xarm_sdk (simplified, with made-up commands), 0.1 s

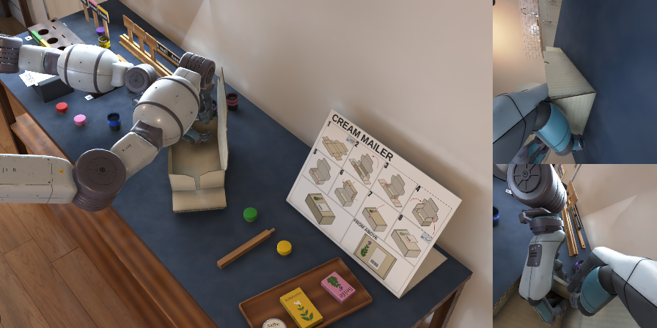R 863 144 93, 9 -17 -98, 31 94 -13, 0, tips 18 44 151, 32 61 153, 6 62 153. L 857 149 27, 81 -9 -58, 16 98 7, 32, tips 23 -30 154, 30 -81 154, 6 -83 154. Base. Camera 502 -1241 1324, 24 66 -71, 94 -34 0
right.set_servo_cartesian([863.3, 143.6, 93.1, -172.4, 7.6, 162.7])
right.set_gripper_position(0)
right.move_thumb(17.6, 44.2, 151.2)
right.move_index(31.9, 61.2, 152.5)
right.move_middle(6.1, 62.0, 153.3)
left.set_servo_cartesian([857.2, 149.5, 27.3, 173.2, 54.4, 165.1])
left.set_gripper_position(229)
left.move_thumb(23.3, -29.7, 153.9)
left.move_index(29.5, -81.2, 154.3)
left.move_middle(6.1, -83.2, 154.1)
base.move(0.0, 0.0, 0.0)

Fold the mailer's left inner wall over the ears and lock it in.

right.set_servo_cartesian([859.3, 138.6, 115.1, -172.4, 7.4, 162.6])
right.move_thumb(19.6, 55.2, 148.2)
right.move_index(31.9, 62.2, 152.5)
right.move_middle(6.1, 60.0, 152.3)
left.set_servo_cartesian([855.3, 147.6, 35.0, 173.3, 53.3, 163.6])
left.set_gripper_position(260)
left.move_thumb(22.3, -29.7, 152.9)
left.move_index(30.0, -88.4, 155.6)
left.move_middle(6.1, -83.5, 154.1)
base.move(0.0, 0.1, 0.0)
